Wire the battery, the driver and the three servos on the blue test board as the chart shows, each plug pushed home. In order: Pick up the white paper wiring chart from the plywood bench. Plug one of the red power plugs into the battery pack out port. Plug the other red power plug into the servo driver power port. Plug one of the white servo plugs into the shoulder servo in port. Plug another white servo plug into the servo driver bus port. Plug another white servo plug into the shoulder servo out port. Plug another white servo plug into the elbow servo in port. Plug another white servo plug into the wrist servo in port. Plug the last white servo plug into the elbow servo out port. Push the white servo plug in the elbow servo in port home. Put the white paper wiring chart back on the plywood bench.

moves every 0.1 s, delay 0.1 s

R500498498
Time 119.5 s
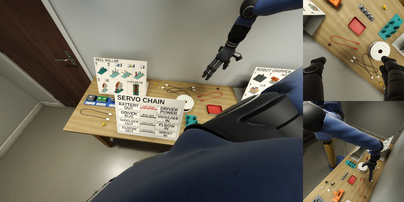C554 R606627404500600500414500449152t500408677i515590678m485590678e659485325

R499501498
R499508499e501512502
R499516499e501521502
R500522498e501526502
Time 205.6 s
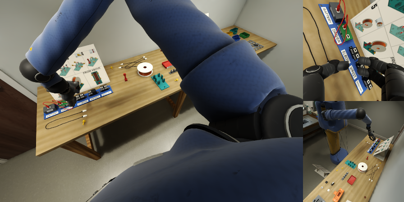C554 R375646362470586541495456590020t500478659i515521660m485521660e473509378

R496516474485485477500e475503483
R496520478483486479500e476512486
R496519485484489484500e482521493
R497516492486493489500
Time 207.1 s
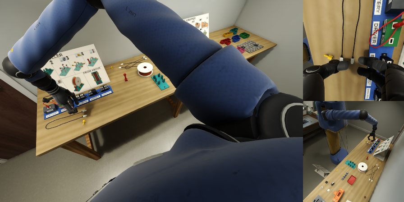C554 R375659349507600503455500589020t500478659i515521660m485521660e460517371

hold
hold
R502516498496500500500e496507499
R503532497494501500500e494514499
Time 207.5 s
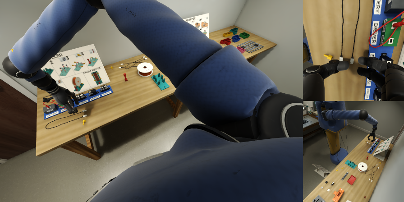C554 R375659349507600502455501589020t500478659i515521660m485521660e460517371

R503535498495501500500e493521500
R502529498498500500500e494520500
R502520498
R501510498
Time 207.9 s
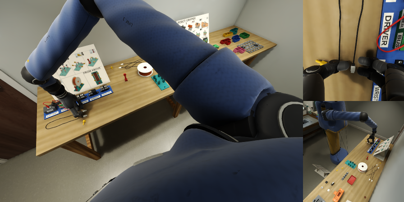C554 R376674349508600496456507589020t500478659i515521660m485521660e458523370

R500504499
hold
hold
R500500499i500501502
R500499499t500504500i500498502m500496500
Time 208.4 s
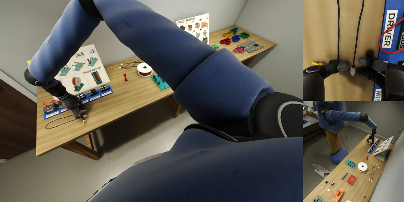C554 R376675349507600497456506590020t500478659i515520659m485521660e457525371

Ri500497501m500495500
Rt500505500i500496501m500495500
Rt500504500i500495500m500495500
Rt500503500i500496501m500495500
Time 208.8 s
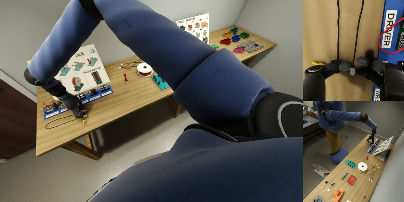C554 R376675349507600497456506590011t500482659i515516659m485516660e458525371

Rt500503500i500496501m500495500
Rt500504500i500496501m500495500
Rt500504500i500496500m500495500
Rt500499500i500495500m500500499
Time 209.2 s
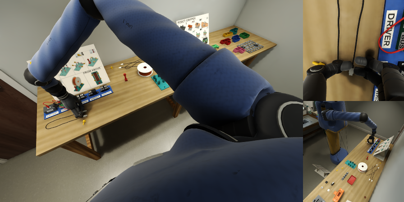C554 R376675349507600497456506590003t500486659i515511660m485511660e458525371

Rt500500499i500501500m500499499
Rt500503498i500499499m500497498
Rt500504498m500496499
hold
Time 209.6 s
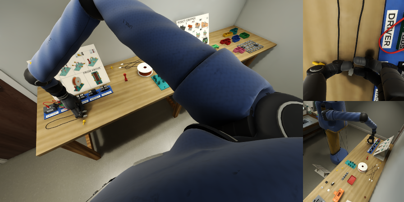C554 R376675349507600496456506589002t500486659i515509659m485511660e458525371

Ri500499500
Rt500502499m500497499
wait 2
Rt500503499
R500497499
R500493499
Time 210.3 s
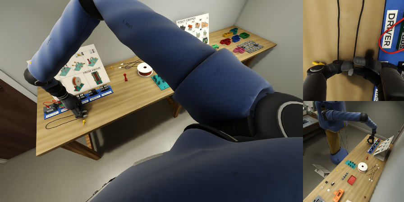C554 R376675349507600497456506589001t500486659i515509659m485511660e458525371

R500488499t500503498m500496499
R500485498
R500485498
R500488499
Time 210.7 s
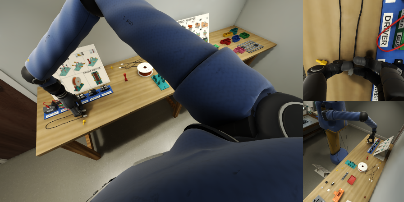C554 R376671349507600497456506589001t500487659i515509659m485511661e459522371

R500492499
R500496499
hold
hold
